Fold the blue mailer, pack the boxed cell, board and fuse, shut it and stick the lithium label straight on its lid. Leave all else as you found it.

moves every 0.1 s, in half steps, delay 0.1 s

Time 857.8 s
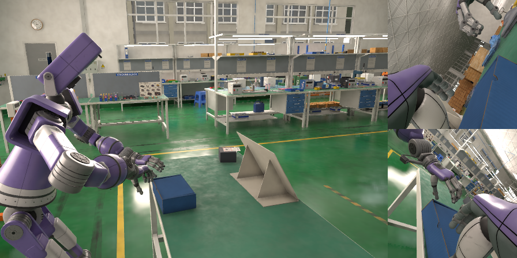C514 R443634539521593530518466592055t515512625i521582625m504581625r488582622e416572433 L450643598576563486458564564073t515497624i521410625m504409625r487408622e340601647

R499506504 L500496500498504499500t500495500i500503500m500503500r500502500
R493530517 L497470503492520506500t500490500i500509500m500508500r500508500
R484554533 L493444510486534510500t500486500i500512500m500512500r500511500e544410554
R479568542500498500500 L480448523483542514500t499487500i500512500m500512500r500511500e537414543
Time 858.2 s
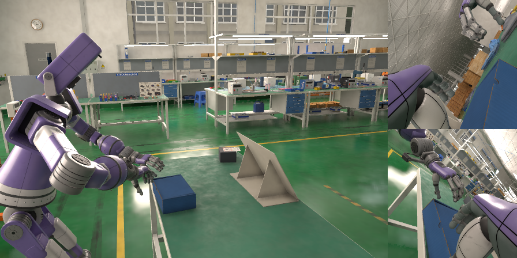C514 R442636541521593530518466592055t515512625i521582625m504581625r488582622e417575434 L449640598574564480461566564065t516493624i521413625m504413625r487411622e343596651

R479570542 L467468525483544516500t500489500i500512500m500512500r500512500
R483566543501498498500 L461476525482544517500t500491500i500512500m500512500r500512500
R486566544 L458482527482546517500t500492500i500505500m500505500r500511500
R499560552 L454482528481546515500t500498500i500505500m500505500r500506500
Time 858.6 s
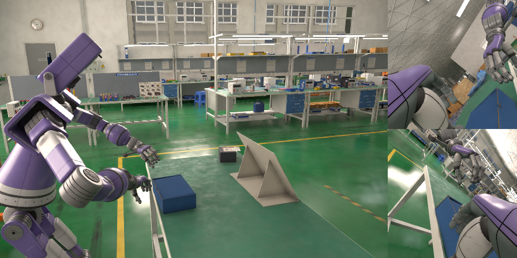C514 R438651550521593530517466593055t515512625i521582625m504581625r488582622e417590443 L442631602556566451474571566034t515478624i521429626m504429625r487427622e349582657

R512550554 L451482529481546515500t500498500i500503500r500503500
R525528541 L449482530482546517500m500501500
R535510521 L449484528483544516500t501489498i500507498m500503499
R538500512 L460488521486536512500t499500500i500501500m500501500
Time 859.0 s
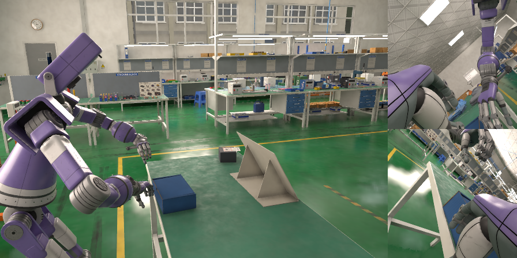C514 R439662560521593530517466593055t515512625i521582625m504581625r488582622e419599454 L432628606532563430486577563026t515474624i521433626m504433625r487433622e355580657

R536498511 L470490516489528509500t500494498i500504499m500503499
R538500512 L485494508494516505500t499503501i500497501m499500500
R538500514 Lt500502501
R530500511r499501500 Lm500499501
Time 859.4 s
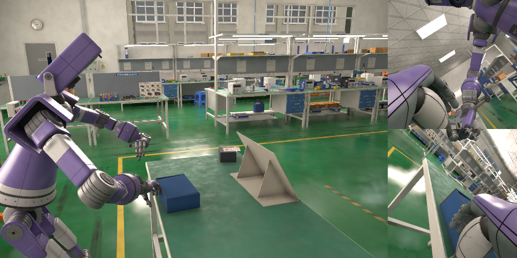C514 R448662563521593530516466593055t515512625i521582625m504581625r488582622e424597458 L424625610509558419494582558018t515469623i521437625m504435625r487433622e360581655

R520498504t500502499i500497500m500497500r499497500
R498486493t500507499i500492500m500491500r499492500
R483470480t500507500i500492500m500492500
R488446465t500510499m500498499r500495500
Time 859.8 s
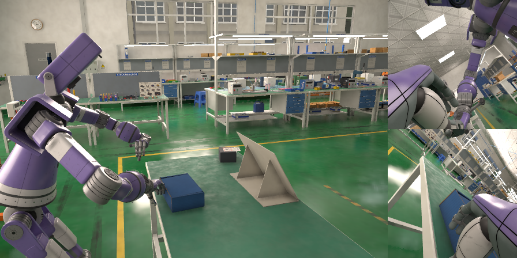C514 R452661564521593530516466593048t515515624i521579625m504578626r487578622e426595459 L424625610508558419495582558023t515472624i521435626m504434626r487433622e360581655

R500424452t501523495i500488498m500495498r500495500
R512418449497498501500t500501500i500496500m500496500
R519424452495496503500t500501500i500497500m500498500
R526440464491488503500t501510497i500492498m500495499 L499500502
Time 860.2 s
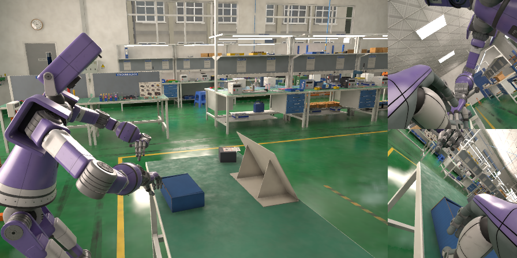C514 R451648556521593530516466593024t516531622i521568624m504572624r487572622e427583449 L424625610508558419495582558023t515472624i521434626m504434626r487433622e360581655

R529456475484482503500t500500501i500499500m500500501
R527468481484482505500t499494502i500504501e544378535
R526472483486486504500m500502501e535382542
R529476482487494500500e519416533
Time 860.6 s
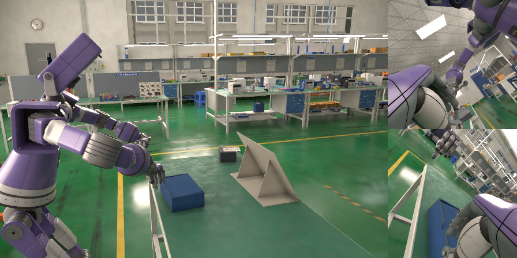C514 R456636548516596523506476597024t515529624i521567625m504570625r487570622e434559450 L423625610508558419495582557023t515472624i521434626m504434626r487433622e360581655

R526478483487494500500t500498500e503464509
R519480485489490503500e495498490
R519476487488488505500
R532466478482484505500
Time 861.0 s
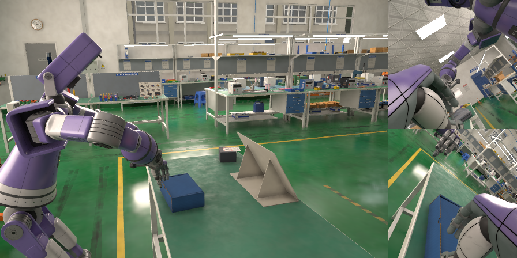C514 R461631544514598516500484599031t515524624i521570625m504570625r487570622e436549453 L423625610508558419495582558023t515472624i521434626m504434626r487433622e360581655

R540454473478478504500
R535460475482480503500
R526472483487486502500
R514486490
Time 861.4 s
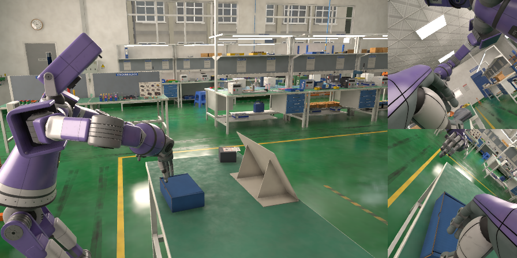C514 R468623539510599504487497599031t515524624i521570625m504570625r487570622e436549453 L423625610508558419495582558023t515472624i521434626m504434626r487433622e360581655

R505494497497498501500
hold
hold
R498502499
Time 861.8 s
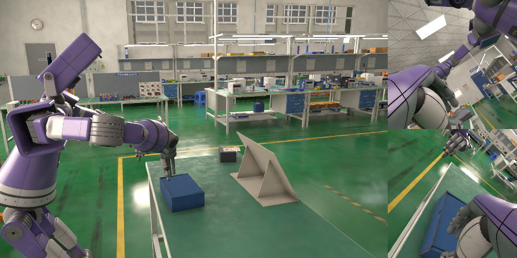C514 R470621537509600501484500599031t515524624i521570625m504570625r487570622e437549454 L423625610508558419495582558023t515472624i521434626m504434626r487433622e360581655

B502501504
B505503512
B508505520
B510507527
B513509535
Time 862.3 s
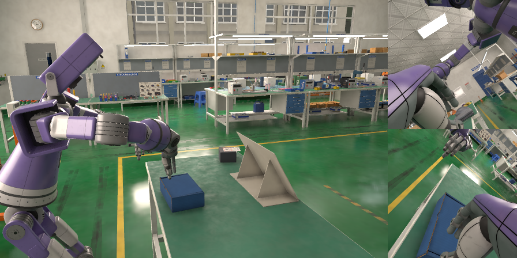C514 R471621543509600502481500598031t515524624i521570625m504570625r487570622e441549459 L422625614511558419493582557023t515472624i521434626m504434626r487433622e358581657

B515510542
B517512549
B520514555
B522516562
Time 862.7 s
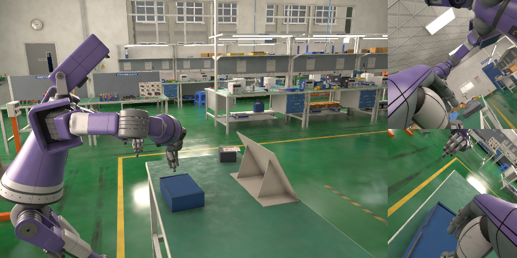C514 R474621565508600503469500595031t515524624i521570625m504570625r487570622e454549477 L417625630521558421486582556023t515472624i521434626m504434626r487433622e347581664

B524517566
B525519571
B527520575
B527520577
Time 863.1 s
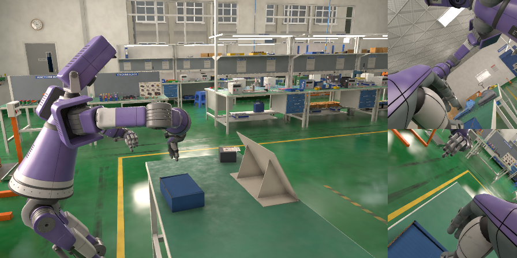C514 R473621601508600504451500587031t515524624i521570625m504570625r487570622e470549511 L404625653536558427475581552023t515472624i521434626m504434626r487433622e328581673

B528521580
R500500500 B529522582
B529521581
B530522584
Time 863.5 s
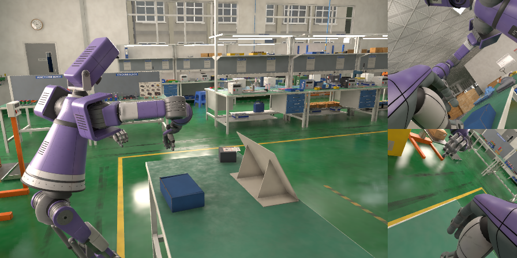C514 R462621642506600506432500573031t515524624i521570625m504570625r487570622e480549555 L382625677552558437463582545023t515472624i521434626m504434626r487433622e304581679

B529522582
B528522581
B527521578
B527520578
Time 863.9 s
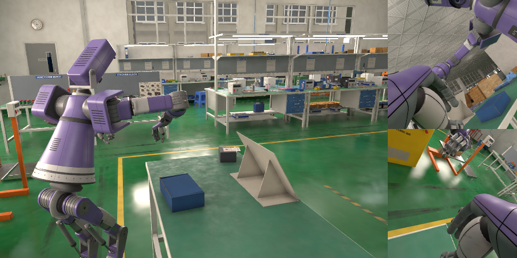C514 R443621678505600507417500556031t515524624i521570625m504570625r487570622e480549602 L358625694565558450454582535023t515472624i521434626m504434626r487433622e279581678

B526519574
B524517567
B523516563
B521515559
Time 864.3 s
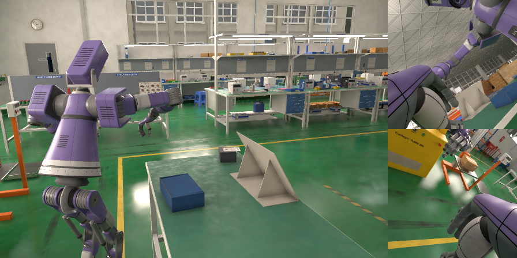C514 R412621712503600508406500533031t515524624i521570625m504570625r487570622e469549642 L326625706575558468447582523023t515472624i521434626m504434626r487433622e256581672

B519514553
B517512546
B514510539
B511507531
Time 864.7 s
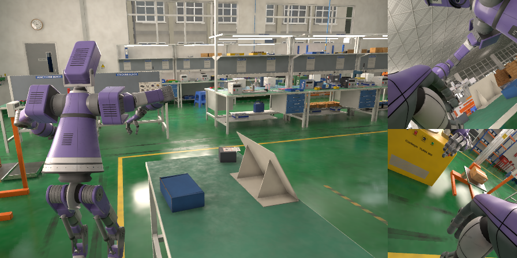C514 R391621728502600508402500519031t515524624i521570625m504570625r487570622e456549670 L306625709579558480444582515023t515472624i521434626m504434626r487433622e241581664

B509506524
B506504516
B503502509
B503501502
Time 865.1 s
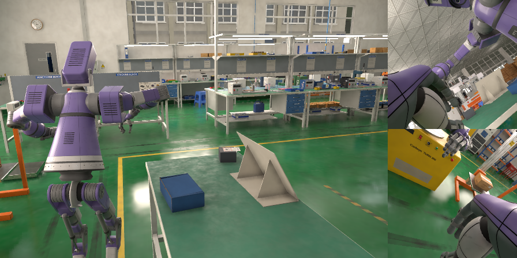C514 R376621736501600509400500510031t515524624i521570625m504570625r487570622e448549682 L294625710581558487443582509023t515472624i521434626m504434626r487433622e234581660

B507501496
B515503491
B523505488
B532507484
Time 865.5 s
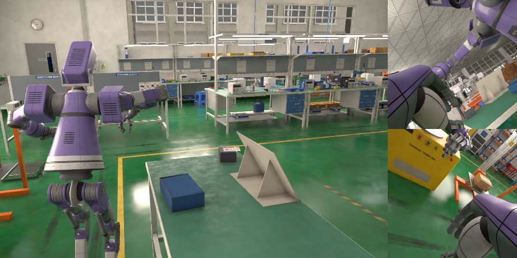C514 R377621738501600509401500511031t515524624i521570625m504570625r487570622e448549685 L294624712580558487443582510023t515472624i521434626m504434626r487433622e234581664

B539508480
B545509476
B552510472
B557510469
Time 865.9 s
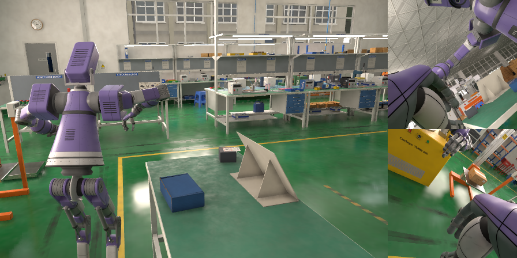C514 R380621752502600509401500516031t515524624i521570625m504570625r487570622e448549694 L296625731580558482444582513023t515472624i521434626m504434626r487433622e233581686

B561511468
B563512467
B567513464
B569513462
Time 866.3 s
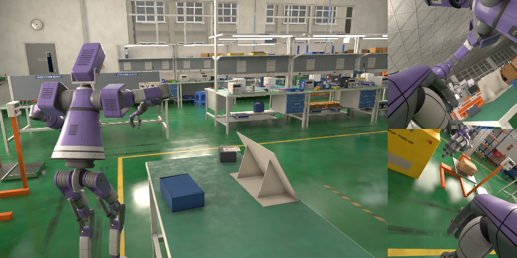C514 R387621775502600509403500526031t515524624i521570625m504570625r487570622e450549710 L302625762577558474445582519023t515472624i521434626m504434626r487433622e235581723

B569512463
B571512463
B569512463
B565512465
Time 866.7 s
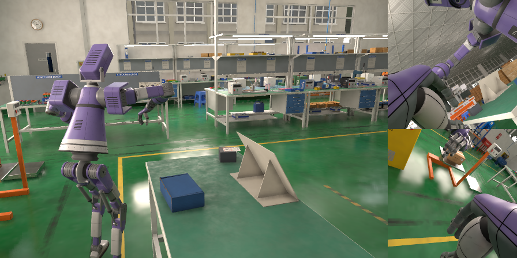C514 R399621799503600508407500537031t515524624i521570625m504570625r487570622e454549728 L313624796574558466448582525023t515472624i521434626m504434626r487433622e242581765

B563512466
B560512468
B554510472
B550509474
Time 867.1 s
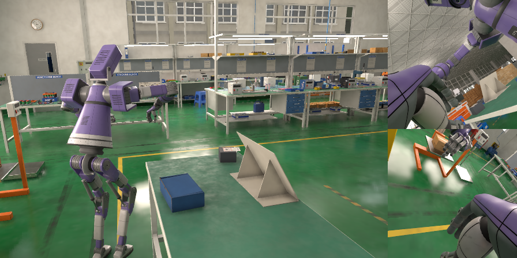C514 R412621821504600508411500546031t515524624i521570625m504570625r487570622e459549744 L326625827570558458450582530023t515472624i521434626m504434626r487433622e252581802

B543508477
B536507480
B529506484
B520505489
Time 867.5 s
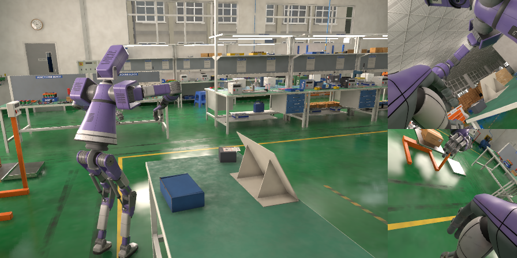C514 R423621835505600507415500552031t515524624i521570625m504570625r487570622e464549755 L337625847567558453453582533023t515472624i521434626m504434626r487433622e262581828

B512503493
B505501497
B504500496
B508500489
